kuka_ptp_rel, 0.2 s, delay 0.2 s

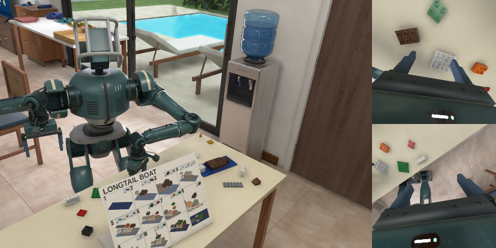R joints 104 74 -80 126 107 -106 54, 332 -300 269, 0 0 -100, 0 -100 0, 110. L joints 69 28 -86 111 71 -92 120, 376 67 50, 0 1 -100, 63 -78 -1, 86. Torso joints 323. Base. Camera 1513 -332 967, -78 43 -46, 46 89 6

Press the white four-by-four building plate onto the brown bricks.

R: PTP_REL {A1 -0.05, A2 0.09, A3 -0.03, A4 0.01, A5 -0.05, A6 0.06, A7 -0.09}
L: PTP_REL {A1 -0.53, A2 -1.35, A3 -0.90, A4 -1.34, A5 -0.89, A6 1.02, A7 -1.01}
